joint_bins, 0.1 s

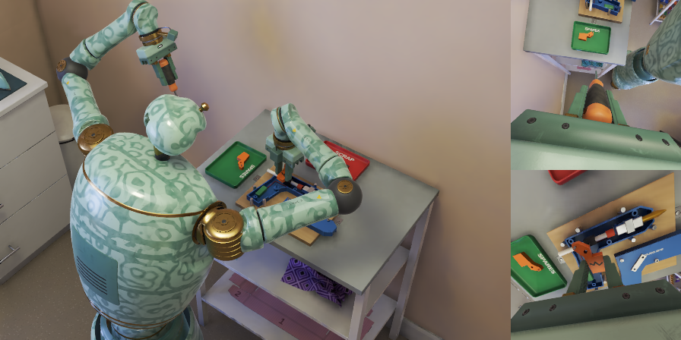R joints 114 35 -83 110 -123 121 40, 498 -124 88, -1 0 -100, -8 -100 0, 28. L joints 124 69 -65 106 -103 135 92, 448 293 256, 0 -43 -90, -100 0 0, 31. Torso joints 149. Base. Camera -623 -1019 1514, 53 48 -70, 67 -75 0

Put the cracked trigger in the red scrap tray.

129 123 125 108 127 127 122 0 128 128 128 128 128 128 128 0 128 128 128 128
